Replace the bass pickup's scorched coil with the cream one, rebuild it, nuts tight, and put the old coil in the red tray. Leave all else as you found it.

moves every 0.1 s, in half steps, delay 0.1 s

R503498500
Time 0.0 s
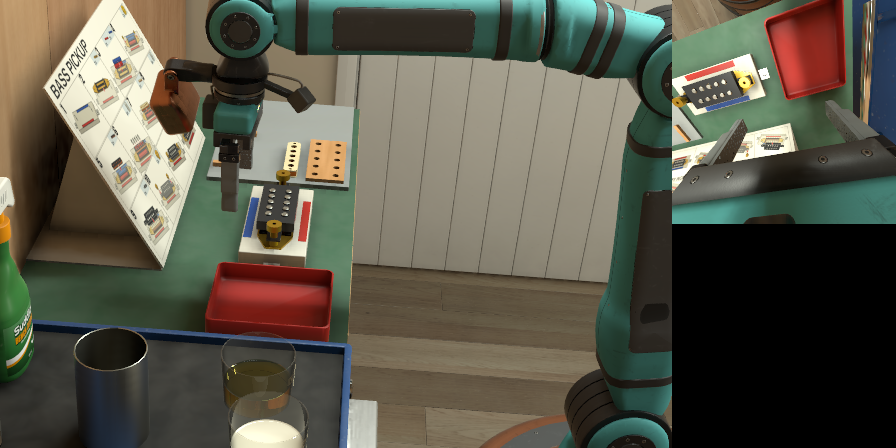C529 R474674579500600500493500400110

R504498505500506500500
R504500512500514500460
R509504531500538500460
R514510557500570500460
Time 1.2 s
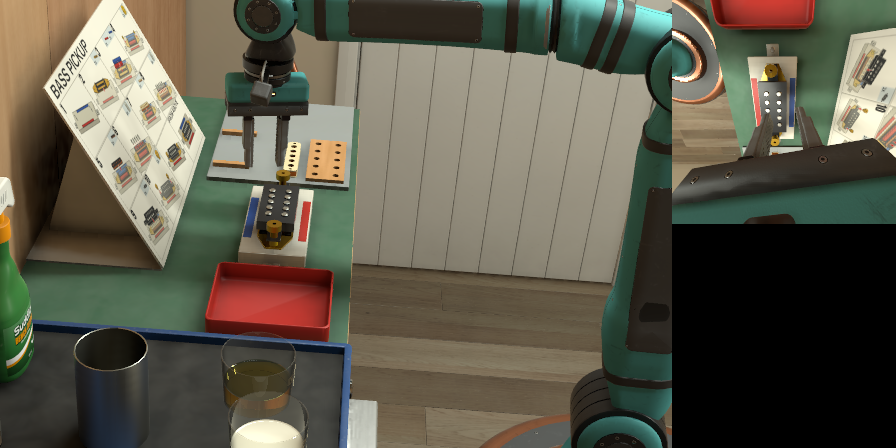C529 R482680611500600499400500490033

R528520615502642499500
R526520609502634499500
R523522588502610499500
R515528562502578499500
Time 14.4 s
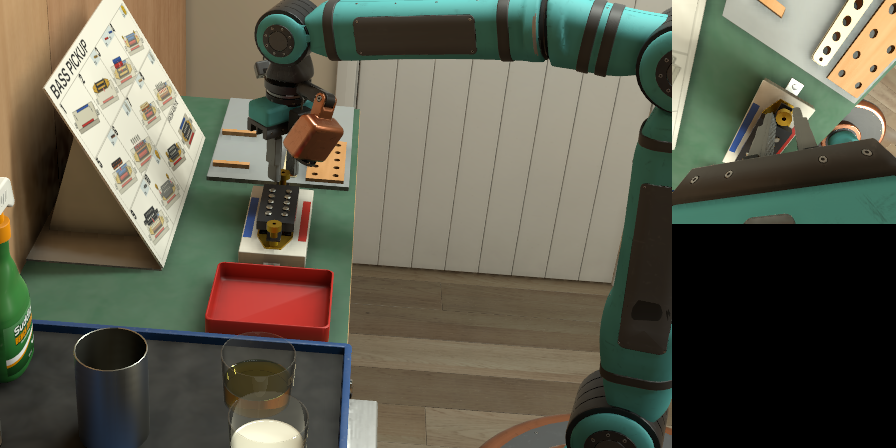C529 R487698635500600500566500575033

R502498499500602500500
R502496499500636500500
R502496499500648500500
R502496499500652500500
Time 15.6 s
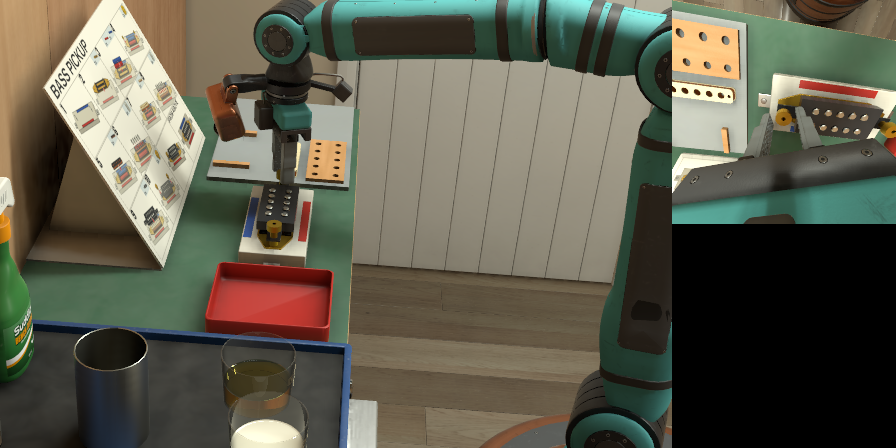C529 R487698635500600500524500403033

R502498499500650500500
R502498499500650500500
R502498499500650500500
R502496499500652500500
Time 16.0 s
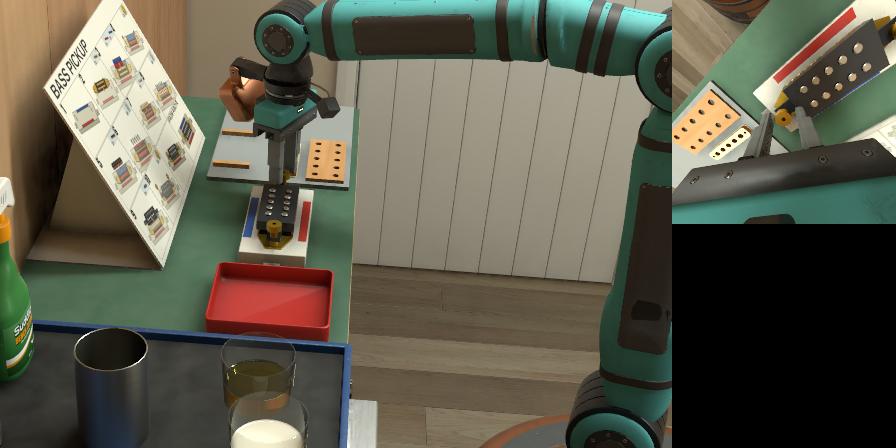C529 R487698635500600499444500417033

R502498499500652500500
R503498500500652500500
R503498500500650500500
R502498499500650500500
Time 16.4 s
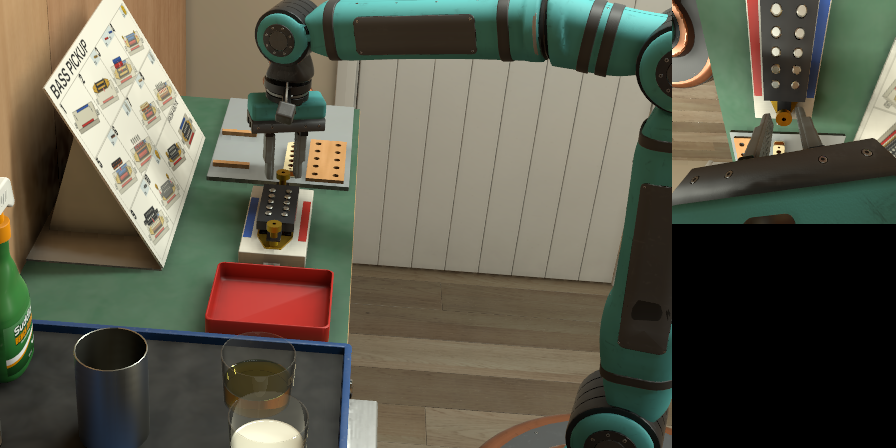C529 R487697635499600499400499496033

R502498499500650500500
R502498499500652500500
R502498499499652498500
R502498499499652498500
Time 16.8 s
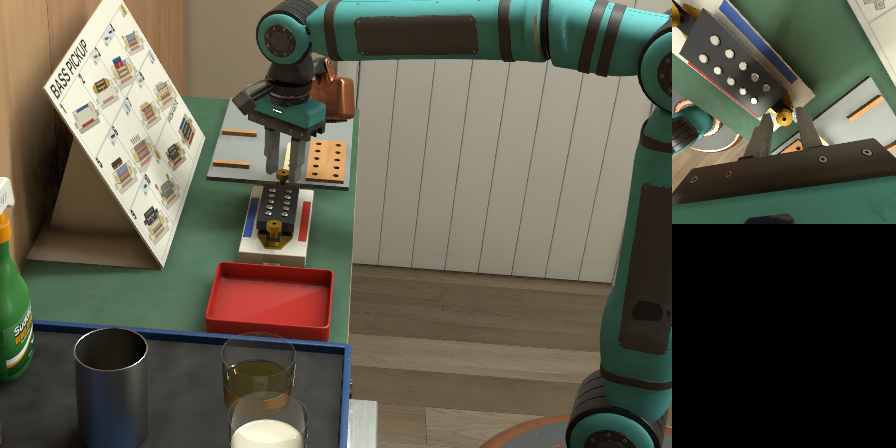C529 R487697635499600500423499564033

R500498500499650498500
R500498500500642500500
R502498499500604500500
R502496499500560500500
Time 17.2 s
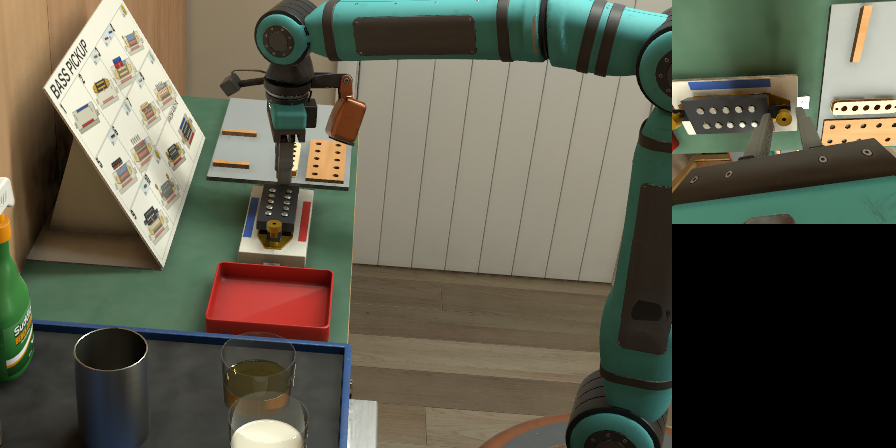C529 R487698635500600500500500600033

hold
hold
hold
hold
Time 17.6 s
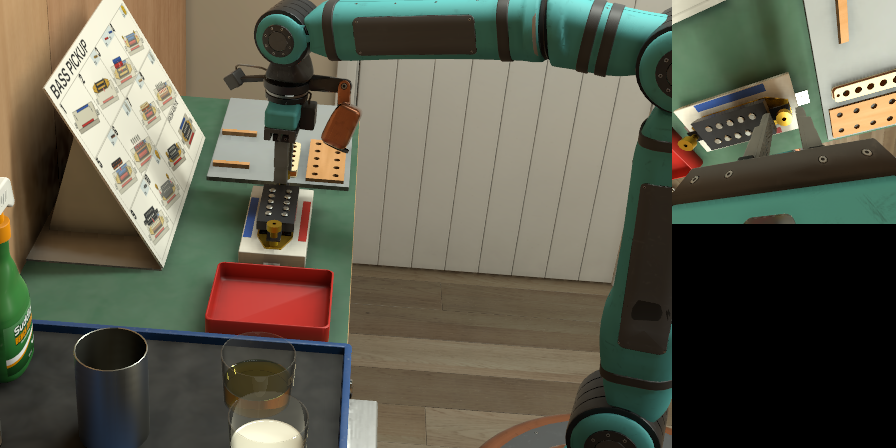C529 R487697635500600500510500599033

R502498499500454500480
R502498499500408500500
R502498499500370500500
R502498499500354500500
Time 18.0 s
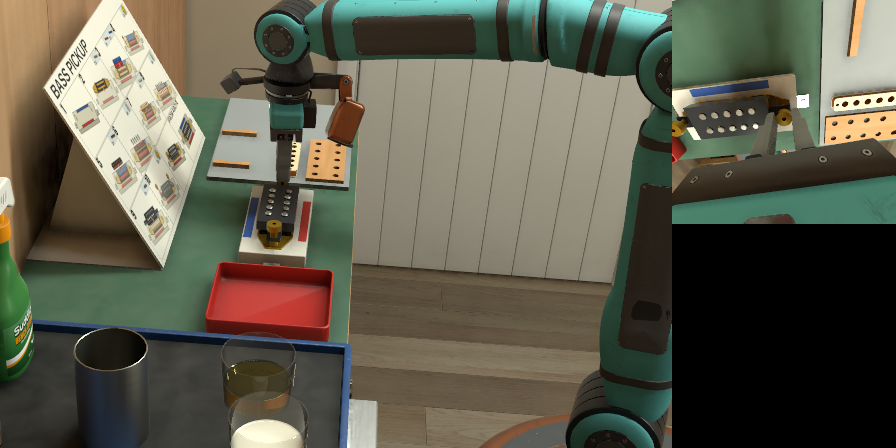C529 R487697635500600500483500598021

R502498499500350500500
R502498499500350500500
R502498499500350500500
R503498500500350500500
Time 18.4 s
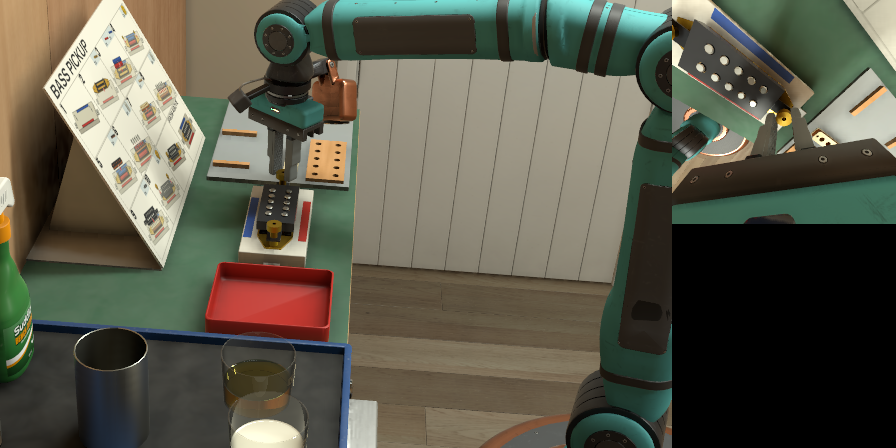C529 R487697635500600500411500546021

R503498500500348500500
R502498499500348500500
R502498499500348500500
R502498499501350502500
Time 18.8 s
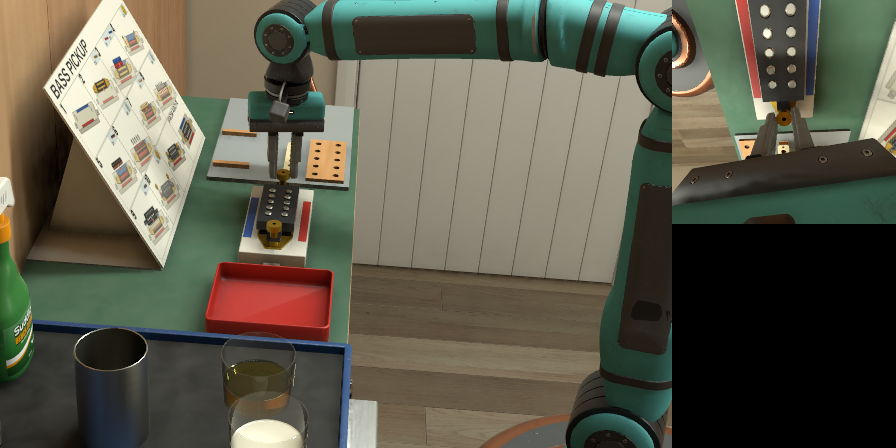C529 R487697635500600500406500465021

R502498499500350500500
R502498499498350501500
R502498499498348501500
R502498499498348501500
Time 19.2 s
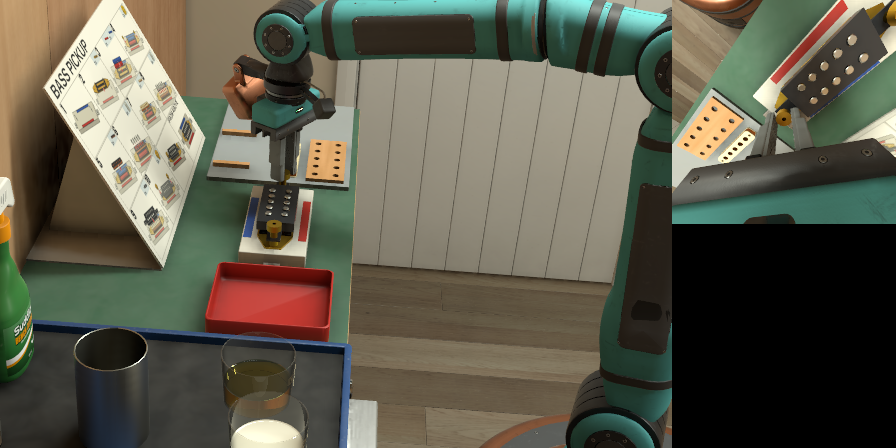C529 R487697635501600500463500407021

R502498499498348501500
R502498499498350501500
R502498499498350501500
R502498499498350501500
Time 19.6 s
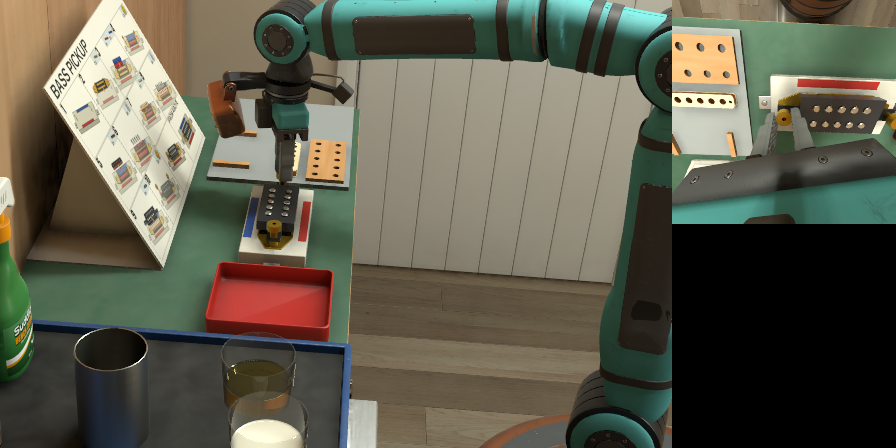C529 R487697635500600500534500406021

R502498499498348501500
R502498499500348500500
R502498499500348500500
R502498499500350500500
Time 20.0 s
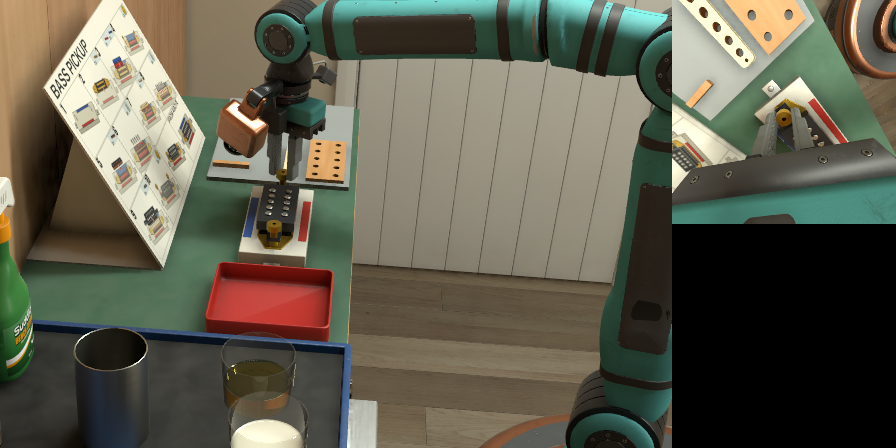C529 R487697635500600500596500472021

R502498499500350500500
R502498499500350500500
R502498499500348500500
R502498499500364500512
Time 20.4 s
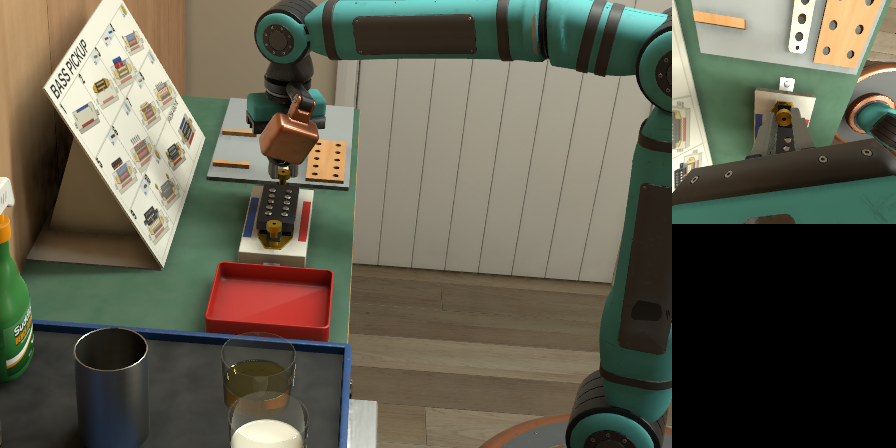C529 R487697635500600500586500552021

R502498499500442500500
R502498499500532500500
R502498499500604500500
R502498499500636500500
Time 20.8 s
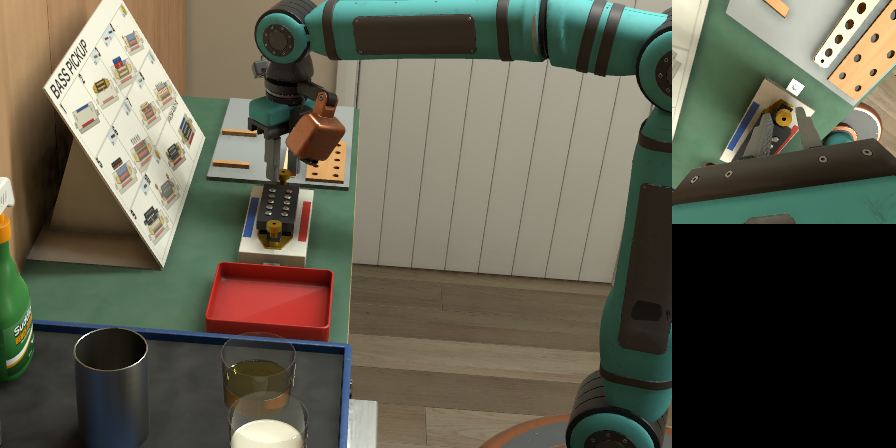C529 R487697635500600500576500565033

R502498499500648500500
R502498499500650500500
R502498499500650500500
R503496498500650500500
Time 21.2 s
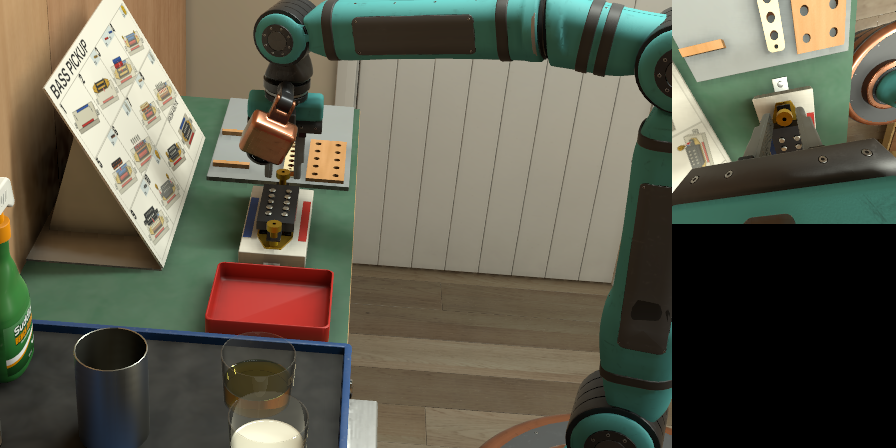C529 R487697635500600500600500491033

R503496498500650500500
R503496498500652500500
R502498499500652500500
R502498499501652502500
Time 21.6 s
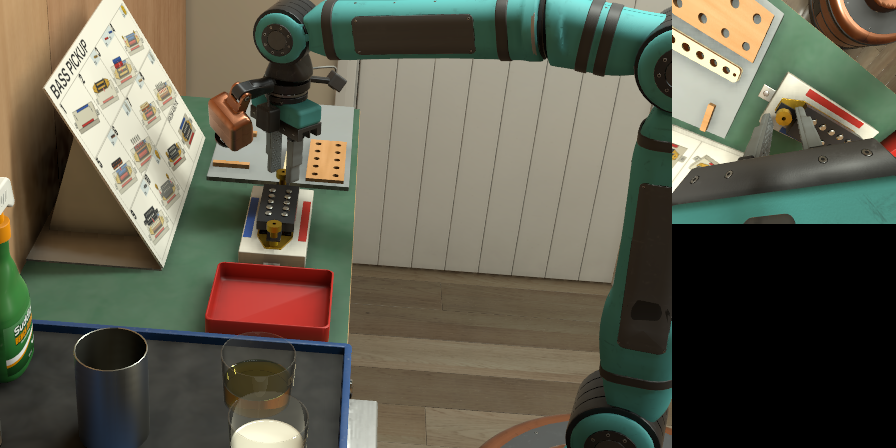C529 R487697635501600500560499420033

R502498499501650502500
R502498499500650500500
R502498499500650500500
R502498499500652500500
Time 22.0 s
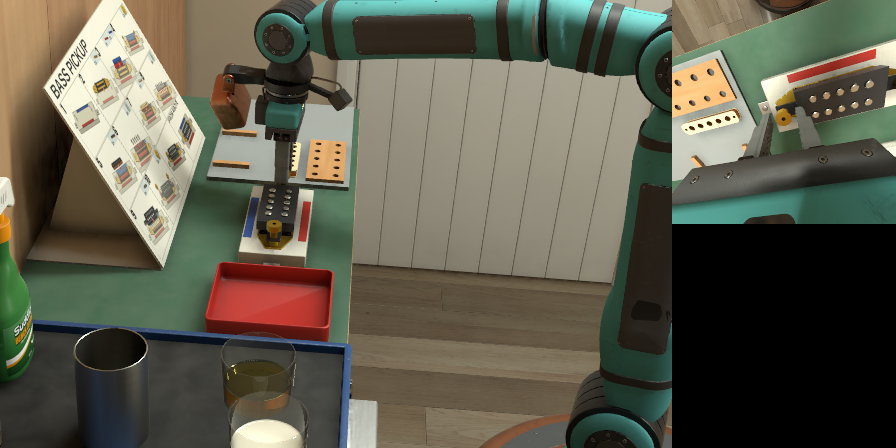C529 R487697635500600499472499404033

R502498499500652500500
R502496499500652500500
R502498499500650500500
R502498499502650499500
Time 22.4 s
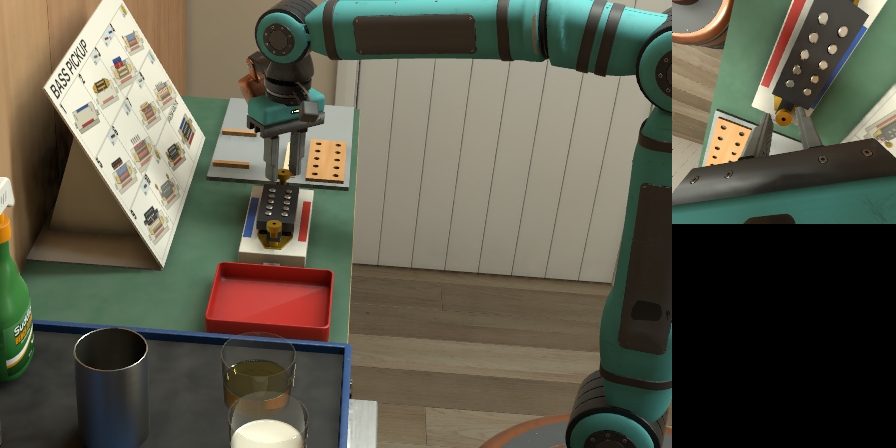C529 R487697635499600499410499457033

R503498500502650499500
R502498499500652500500
R502498499500652500500
R502498499500652500500
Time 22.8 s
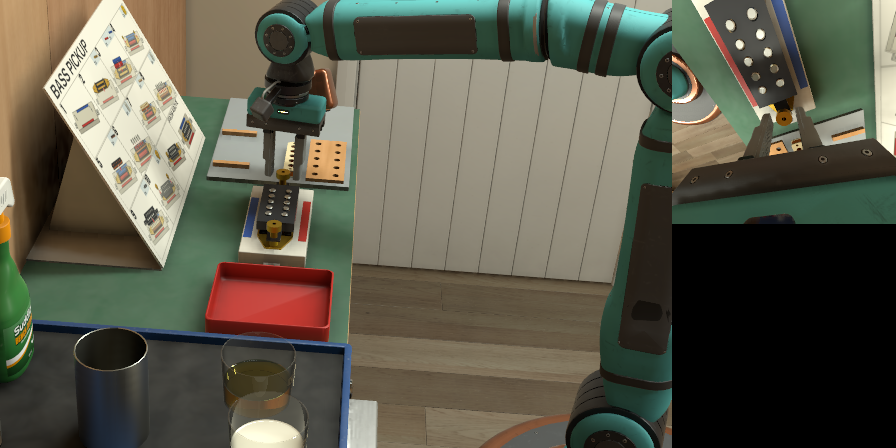C529 R487697635499600500404499528033

R502498499499650498500
R502498499499650498500
R502498499500650500500
R502498499500644500500
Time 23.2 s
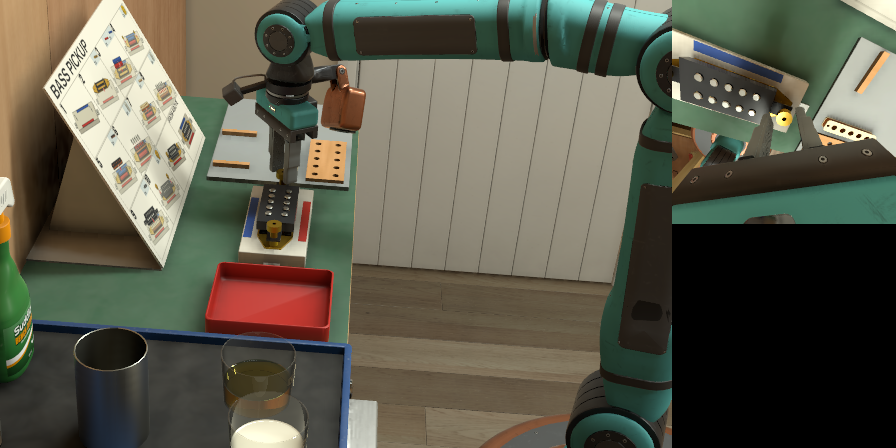C529 R487697635500600500465500594033

R502496499500606500500
hold
hold
hold
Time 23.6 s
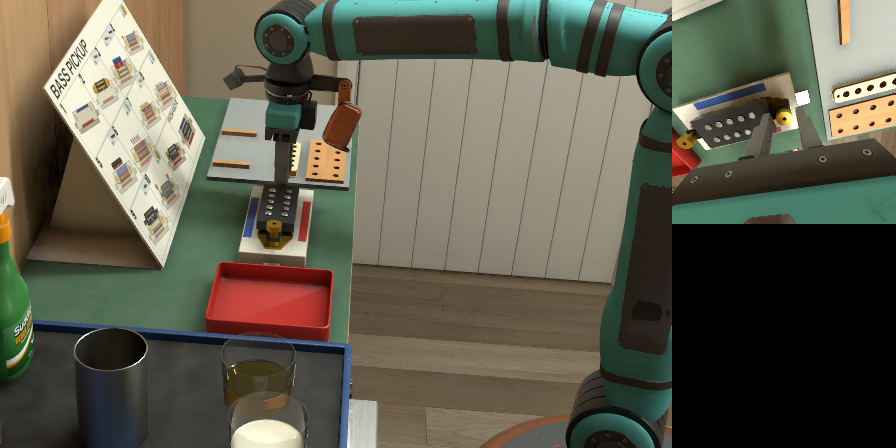C529 R487697635500600500510500600033

hold
hold
R503498500500454500480
R502498499500408500500
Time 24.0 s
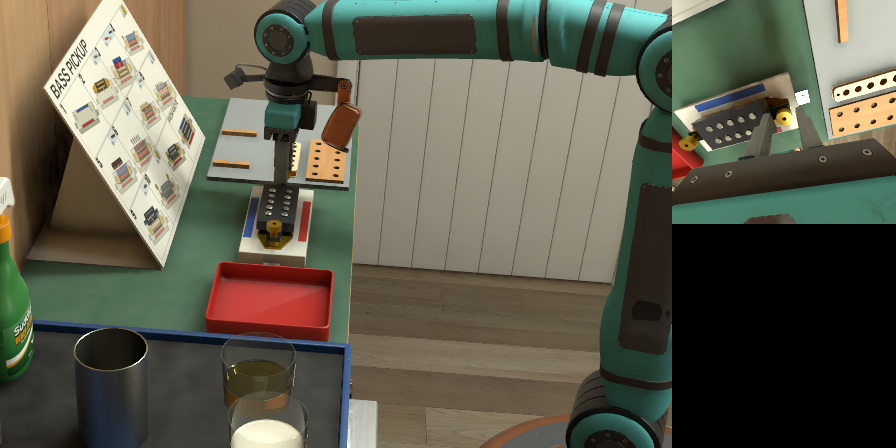C529 R487697635500600500507500600027

R502498499500370500500
R502498499500356500500
R502498499500350500500
R502498499500348500500
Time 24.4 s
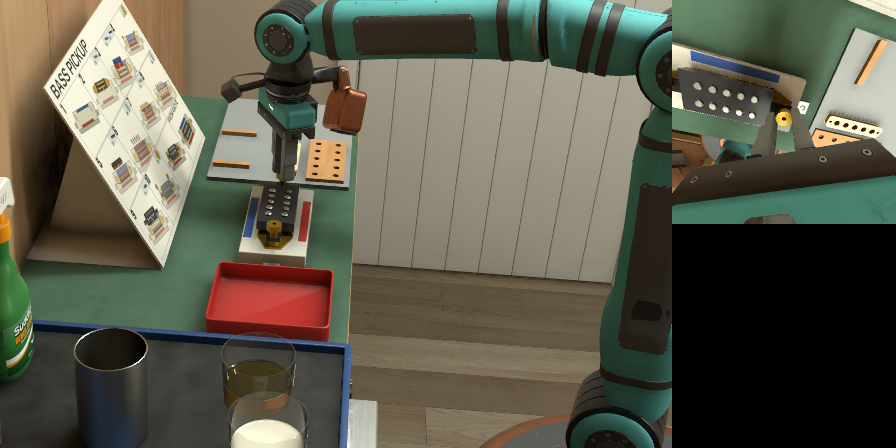C529 R487697635500600500438500578021

R502498499500348500500
R502498499500350500500
R502498499498350501500
R502498499498350501500
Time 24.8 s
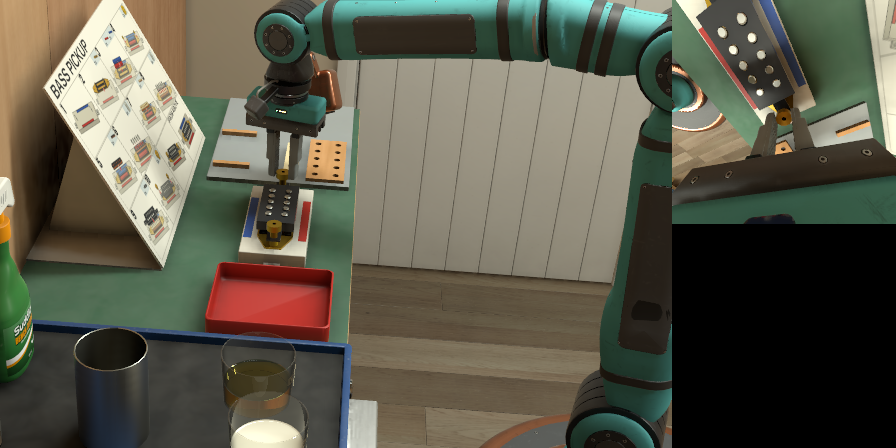C529 R487697635500600500401500517021

R502498499500348500500
R502498499501348502500
R502498499501348502500
R502498499501350502500
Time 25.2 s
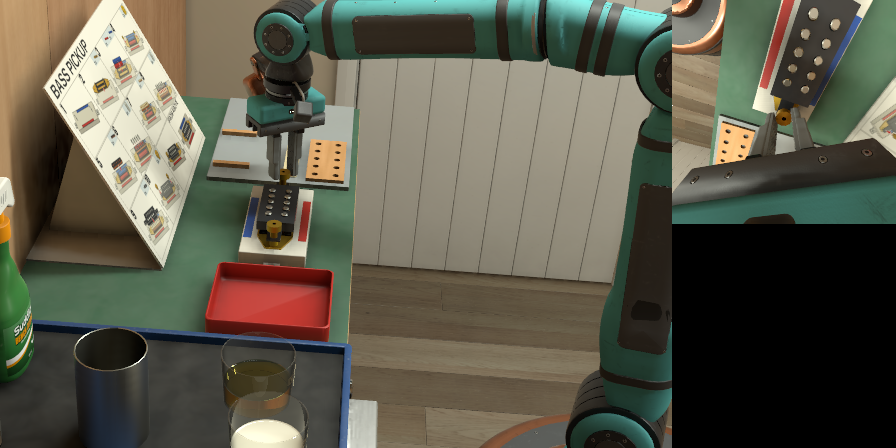C529 R487697635500600500421500438021

R502498499498350501500
R502498499498350501500
R502498499500348500500
R502498499500348500500
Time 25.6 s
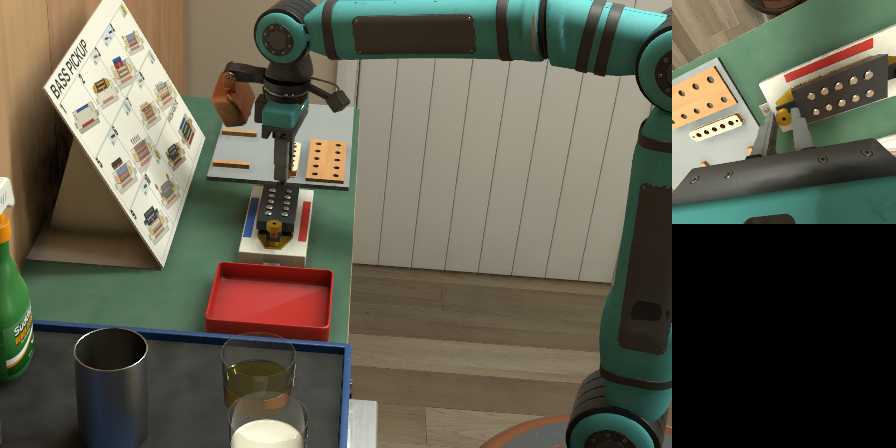C529 R487697635500600500492500400021

R502498499500348500500
R502498499500348500500
R502498499500350500500
R502498499500350500500
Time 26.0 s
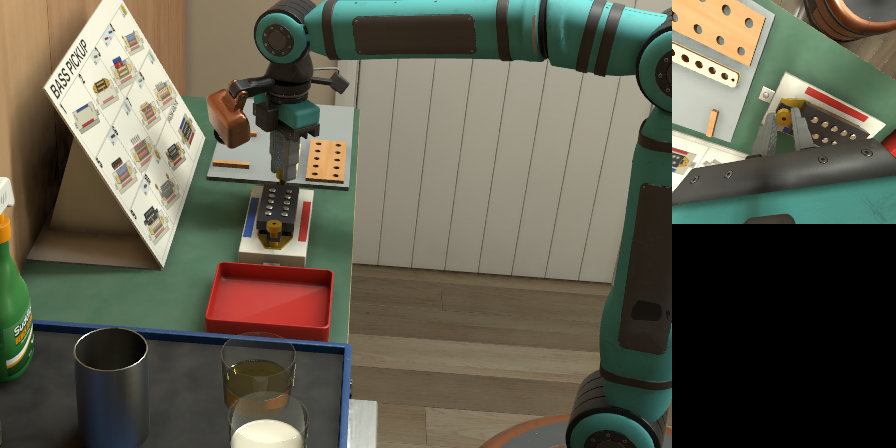C529 R487697635500600500569500428021

R502498499500350500500
R502498499500348500500
R502498499500348500500
R502498499500348500500
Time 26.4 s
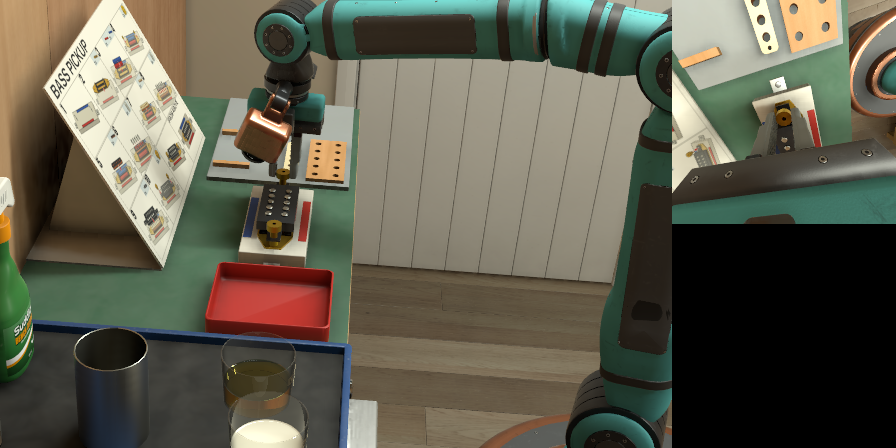C529 R487697635500600500600500502021

R502498499500350500500
R502498499500364500512
R502498499500442500500
R502498499500530500500
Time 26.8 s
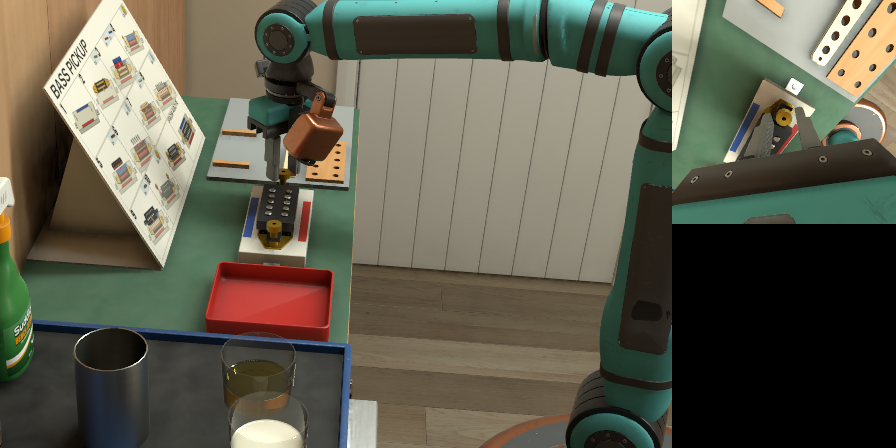C529 R487697635500600500569500573033

R502498499500604500500
R502498499500636500500
R502498499500648500500
R502498499500650500500
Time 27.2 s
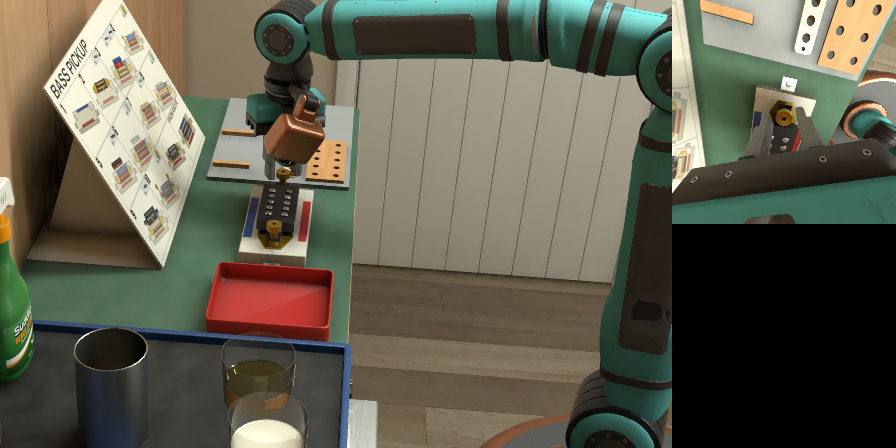C529 R487697635500600500595500532033

R502498499500652500500
R503498500500652500500
R503496500500652500500
R503496498500650500500
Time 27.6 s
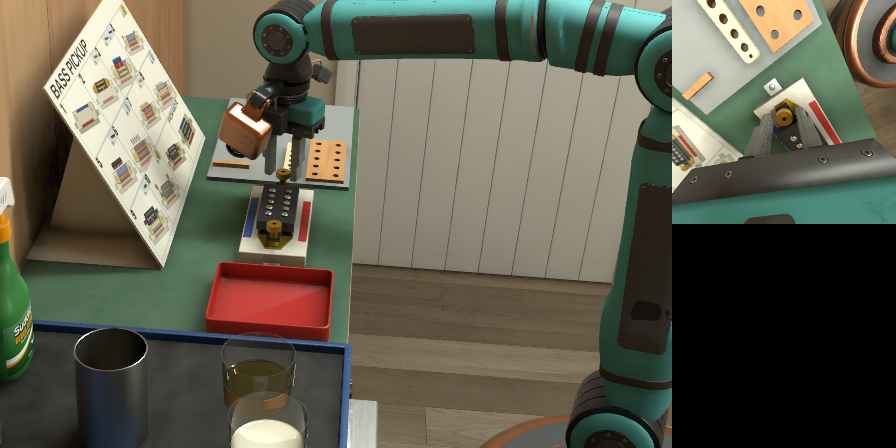C529 R487697635501600500587500451033

R503496498500650500500
R503498498501650502500
R502498499501652502500
R502498499501652502500
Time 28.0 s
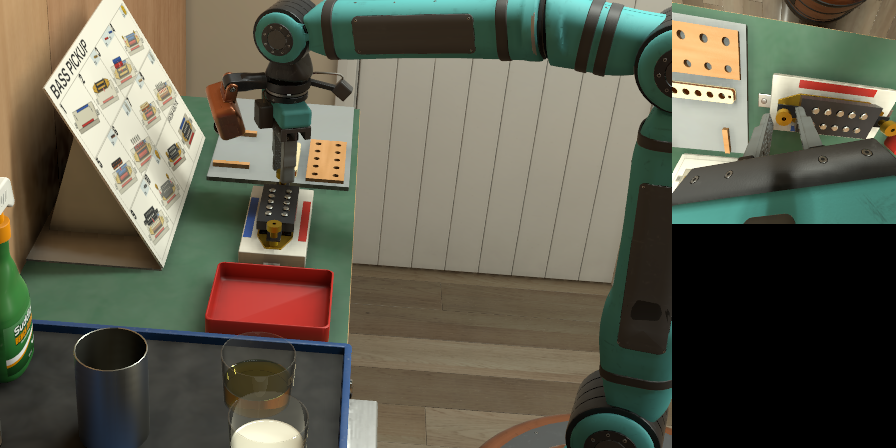C529 R487697635500600500513500401033

R502498499500652500500
R502498499500650500500
R502498499500650500500
R502498499500650500500
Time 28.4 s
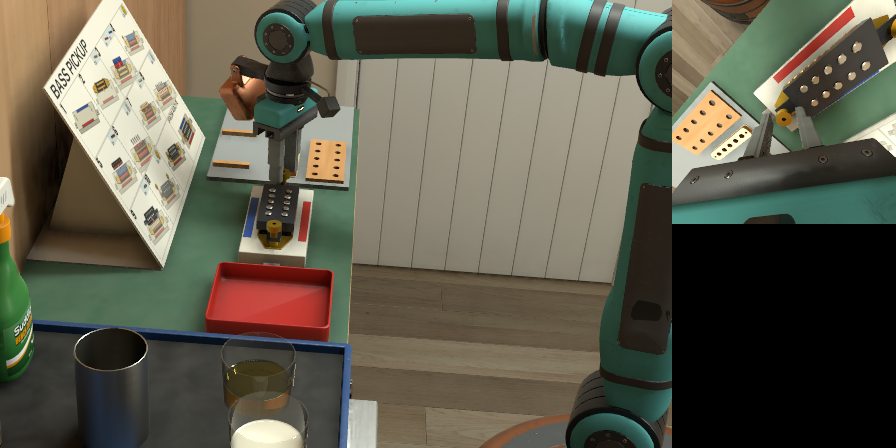C529 R487697635500600499435499424033

R502498499500650500500
R502498499500652500500
R500498500500652500500
R500498500500652500500
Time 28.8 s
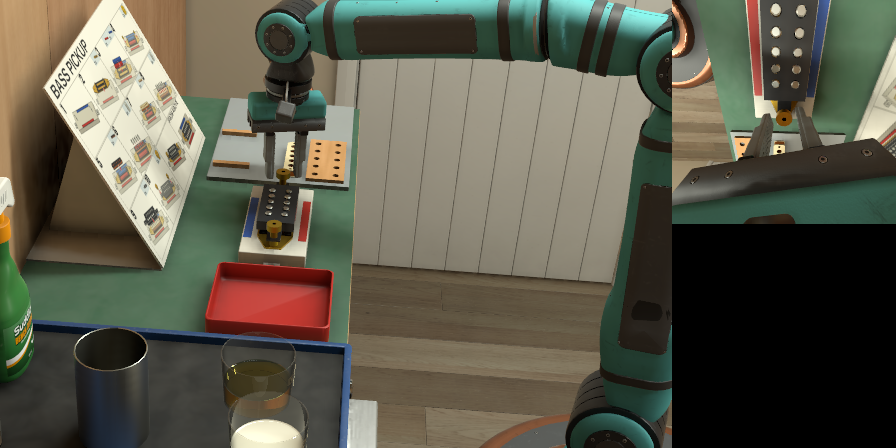C529 R487697635499600499401499486033

R502498499500650500500
R502498499499650498500
R502496499499650498500
R502498499499652498500
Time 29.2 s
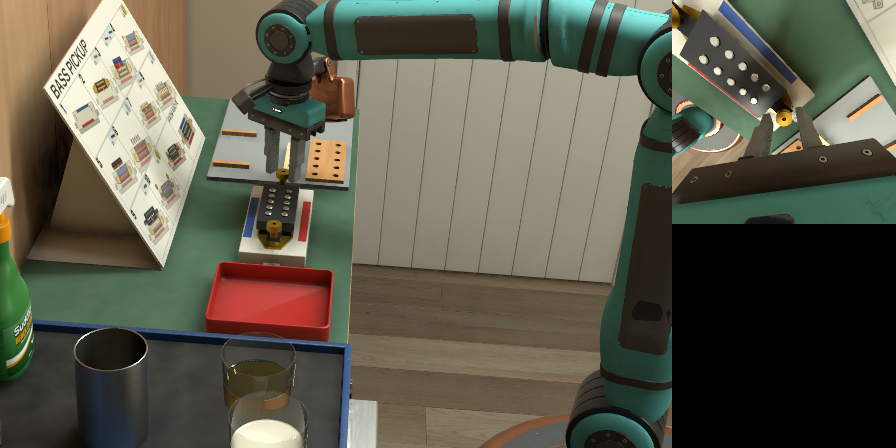C529 R487697635499600500423499564033

R503498500500652500500
R503498500500644500500
R502496499500604500500
R502498499500560500500
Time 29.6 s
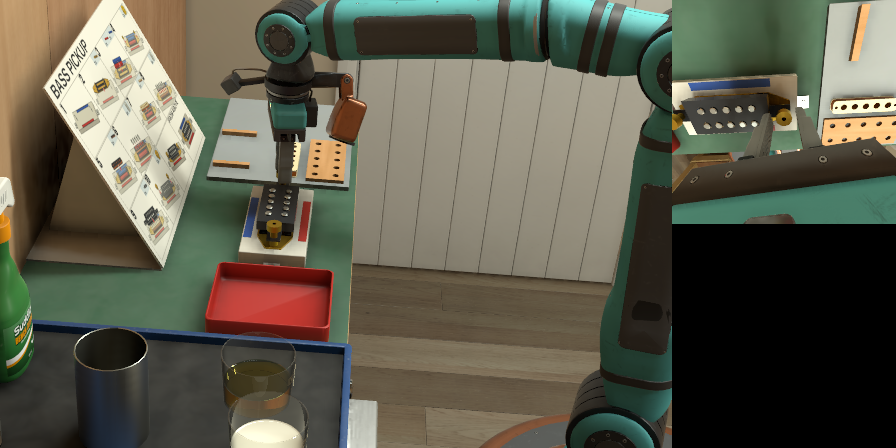C529 R487697635499600500494500600033

hold
hold
hold
hold
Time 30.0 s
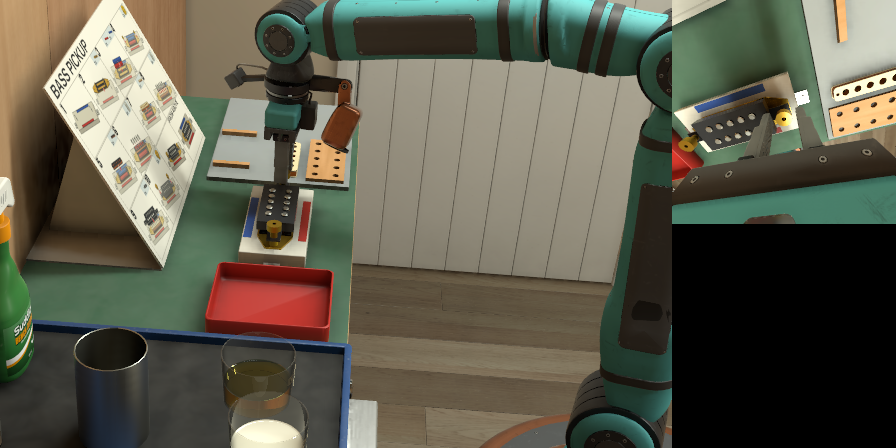C529 R487697635500600501511500599033

R502496499500456500480
R502496499500412500500
R502496499500378500500
R502496499500364500500
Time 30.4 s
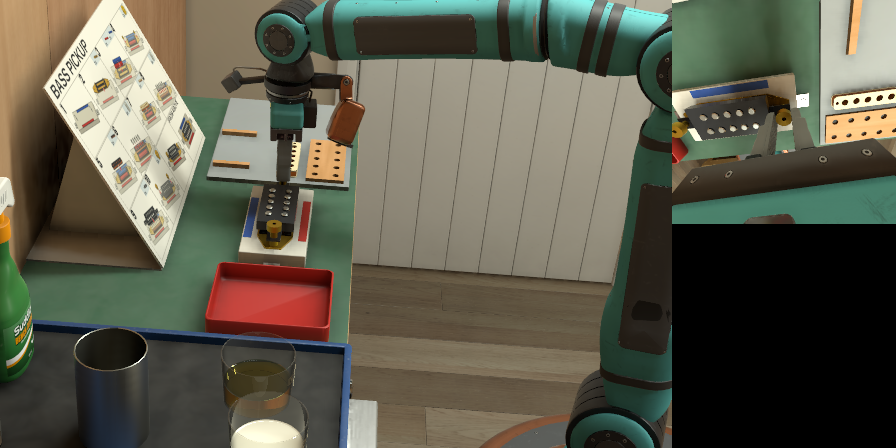C529 R487697635500600500476500597021

R502496499500360500500
R502496499500358500500
R502496499500360500490
R502496499500360500500
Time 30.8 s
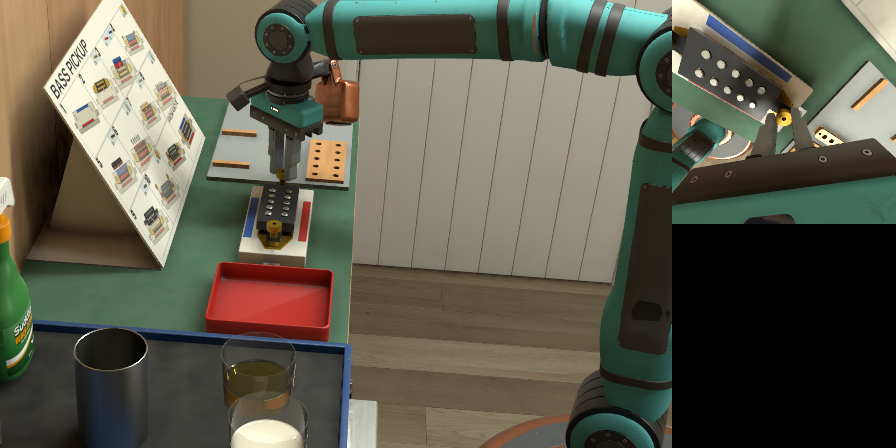C529 R487697635500600500421500561021

R502496499500360500500
R502496499500358500500
R502496499500358500500
R502496499500358500500
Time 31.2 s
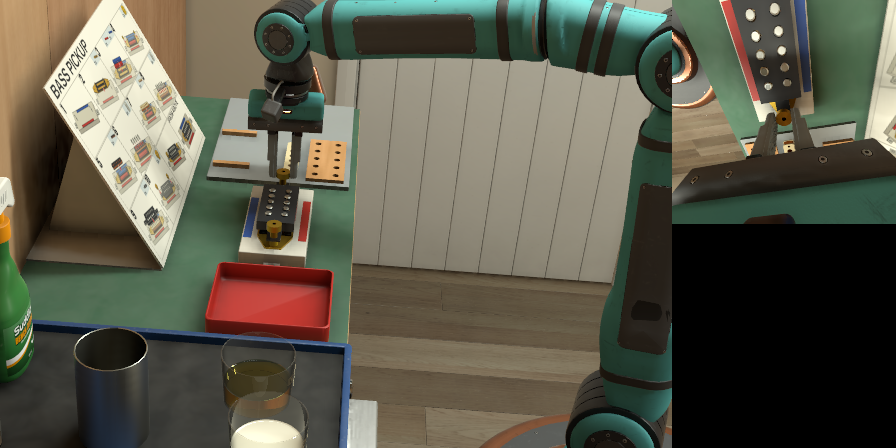C529 R487697635500600500402500478021

R502496499498360501500
R502496499498360501500
R502496499498360501500
R502496499500358503500
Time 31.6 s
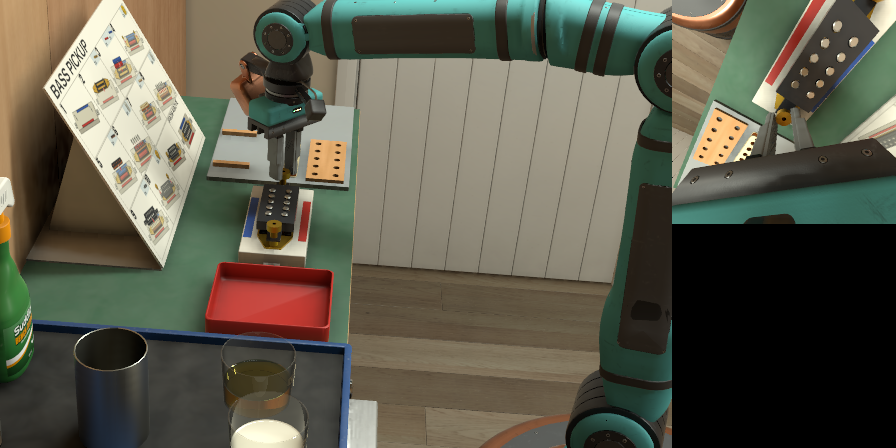C529 R487697635501600499437500422021

R502496499500358503500
R502496499500358503500
R502496499500360500500
R502496499500360500500
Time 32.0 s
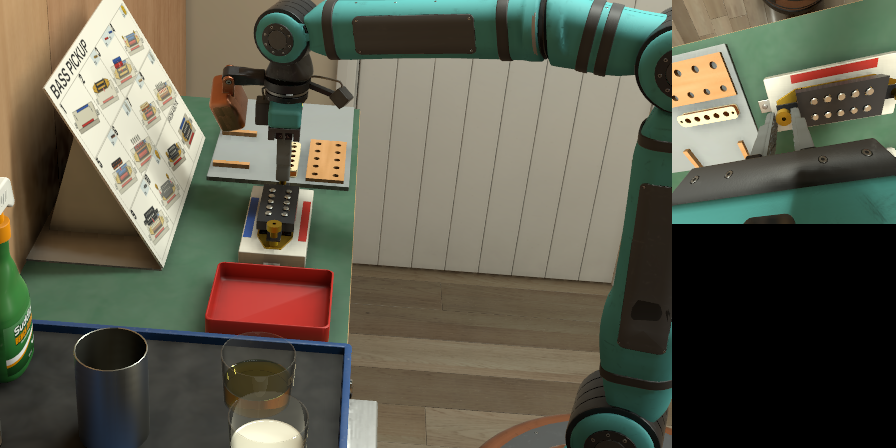C529 R487697635500600500511500401021

R502494499500360500500
R502494499500358500500
R502494499500358500500
R502494499500358500500
